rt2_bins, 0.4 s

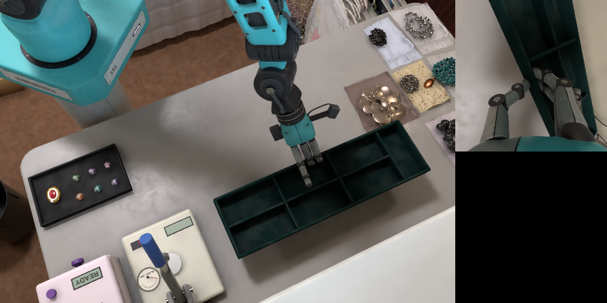R 615 -21 84, 55 -27 -79, 34 -79 51, 3, tips 0 -9 120, 19 7 122, 0 9 123, -19 72 120. Camera 538 -351 865, -12 33 -93, 94 35 0

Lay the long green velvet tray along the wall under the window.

0 188 86 123 128 128 128 255 128 128 128 128 128 128 128 128 128 128 128 128
